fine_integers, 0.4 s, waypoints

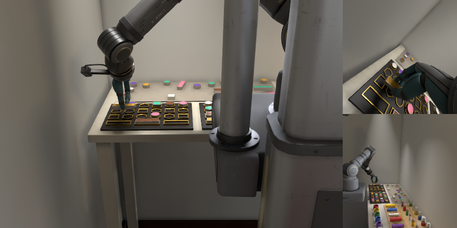R 262 428 54, 0 0 -100, 100 5 0, 13, tips 12 26 104, 19 51 105, 3 53 105. Base. Camera -618 224 430, 91 7 -42, 7 -100 -2
26176,42834,5445,21664,22742,90,1274,1237,2644,10449,1857,5104,10540,338,5252,10498,0,0,0

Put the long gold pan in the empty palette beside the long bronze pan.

22719,43775,4328,21722,22676,92,0,1372,3750,10148,1778,4275,10270,345,5009,10390,-7,14,1
